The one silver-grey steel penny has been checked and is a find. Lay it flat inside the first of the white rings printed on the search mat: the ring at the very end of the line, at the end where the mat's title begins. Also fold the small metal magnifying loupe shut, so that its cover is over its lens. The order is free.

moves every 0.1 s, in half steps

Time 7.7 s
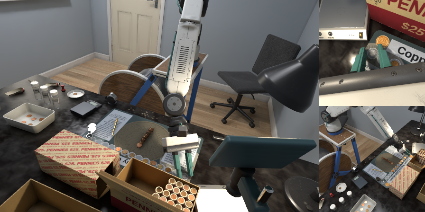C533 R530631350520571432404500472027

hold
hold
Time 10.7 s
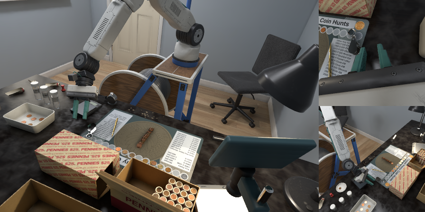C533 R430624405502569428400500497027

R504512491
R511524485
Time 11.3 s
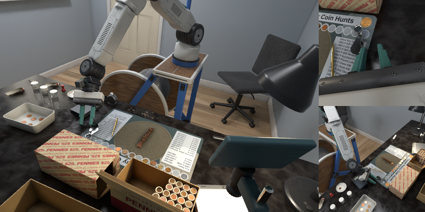C533 R436629403502569428400500497027

R540500497
R540500489
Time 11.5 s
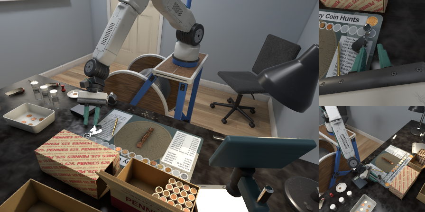C533 R442629402502569428400500497027

R536500477
R527500473
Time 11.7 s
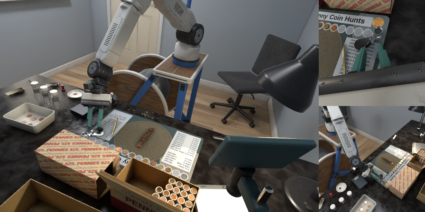C533 R445629399502569428400500497027

R518500473
R510500479
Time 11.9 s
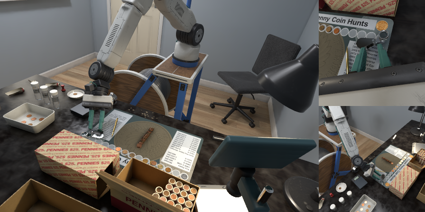C533 R447629397502569428400500497027

R505500497
R503500512500500500540
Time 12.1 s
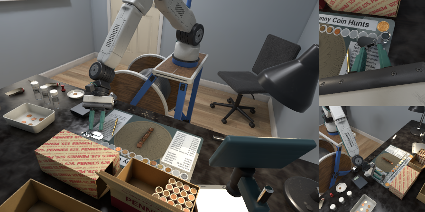C533 R447629397502569428400500497027

R498500511500500500540
R499500504500500500540
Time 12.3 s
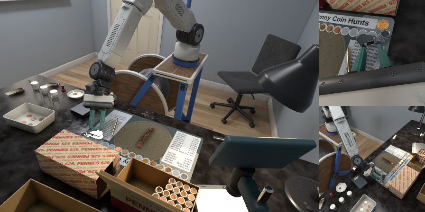C533 R447629398502569428400500497027

R500498500500500500540
R500498500500500500540
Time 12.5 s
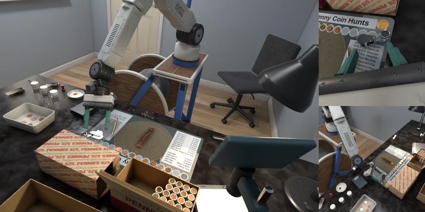C533 R447629398502569428400500497067

R500500500500500500529
hold
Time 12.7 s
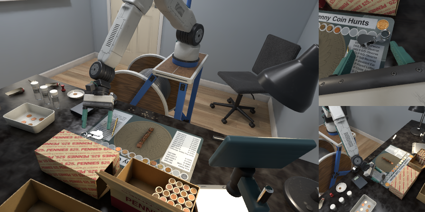C533 R447629398502569428400500497096

hold
hold
hold
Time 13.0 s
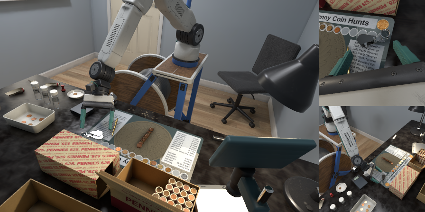C533 R447629398502569428400500497096

R493500489500498500500
R486500476498496500500
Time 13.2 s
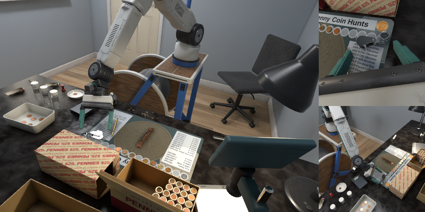C533 R446629396503569428400500496096

R488504468498496500500
R494504464500496500500
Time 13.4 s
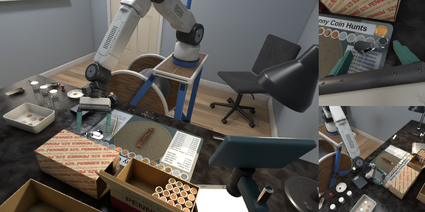C533 R445629393504569427400500495096

R499504469
R501504477500500500487
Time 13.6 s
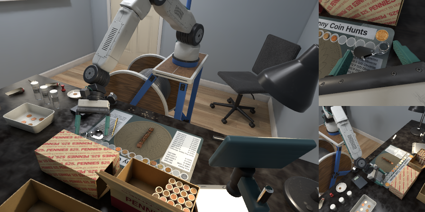C533 R445630389505569428400500494096

hold
R498498500500500500481
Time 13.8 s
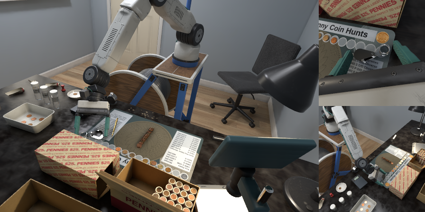C533 R445630388504569428400500494094

hold
R501500504500500500487
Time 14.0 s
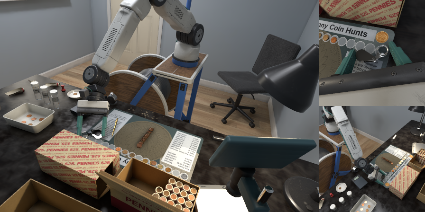C533 R445630389504569428400500494068

R501500504
R499500502500500500486
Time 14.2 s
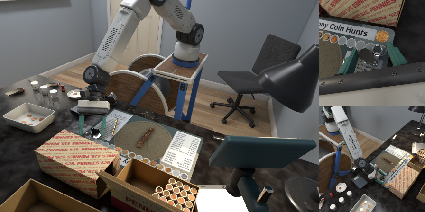C533 R445630389504569428400500494056

R499500502
R500500502500500500485
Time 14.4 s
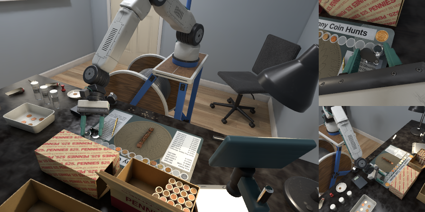C533 R445630389504569428400500494042

R501498504
R499498504500500500462
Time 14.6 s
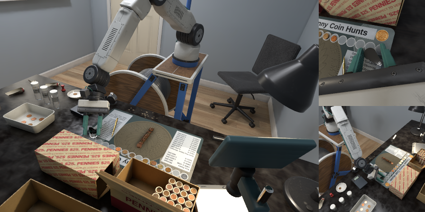C533 R445630390504569428400500494030

hold
R500502502
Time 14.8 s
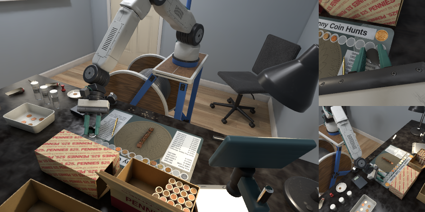C533 R445630390504569428400500494027

R500502502
hold
hold
R500502502500500500521
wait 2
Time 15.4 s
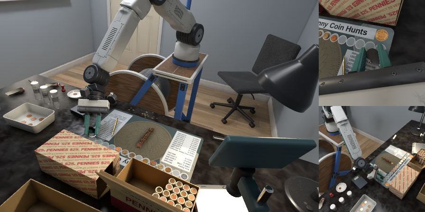C533 R445630390504569428400500494027

R500502500
hold
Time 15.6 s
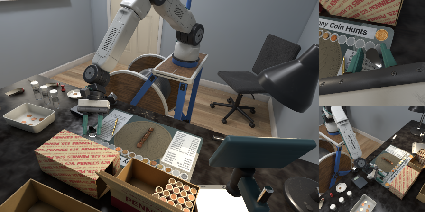C533 R445630390504569428400500494049

hold
R500488500
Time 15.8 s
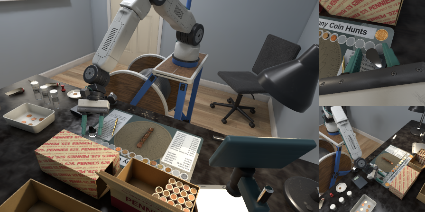C533 R445630390504569428400500494048

R500470502
R500450510
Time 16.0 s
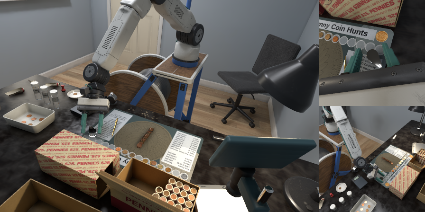C533 R445627390504569428400500494048

R499436523
R498430535
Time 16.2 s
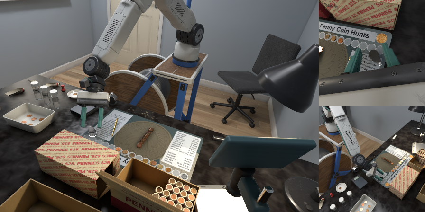C533 R445620393504569428400500494048

R498436544
R496450544
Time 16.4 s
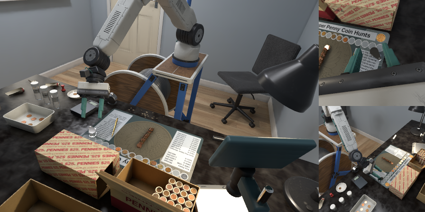C533 R445613397504569428400500494048

R496464536
R499480521
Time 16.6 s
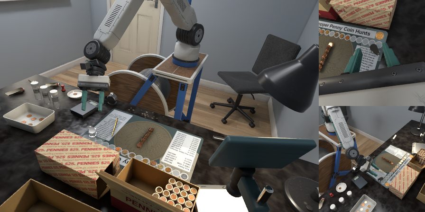C533 R444609402504569428400500494048

R500492508
R500498502
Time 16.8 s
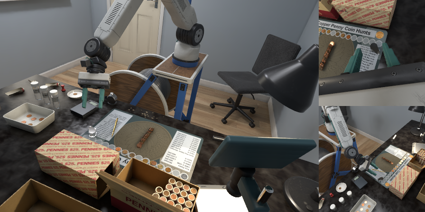C533 R444608403504569428400500494048

hold
hold
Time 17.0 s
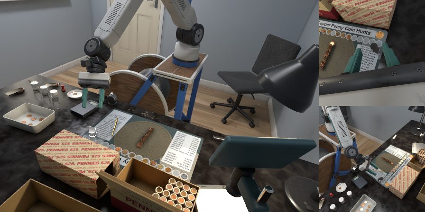C533 R444607403504569428400500494048

hold
hold
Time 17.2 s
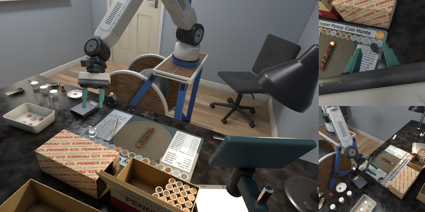C533 R444607403504569428400500494048

hold
hold
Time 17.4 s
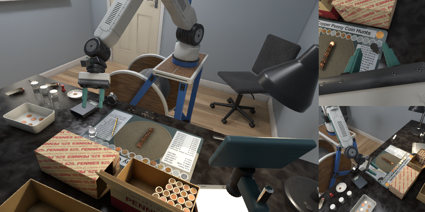C533 R444607403504569428400500494048

hold
hold
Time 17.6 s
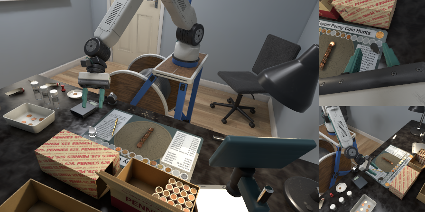C533 R444607403504569428400500494048

done
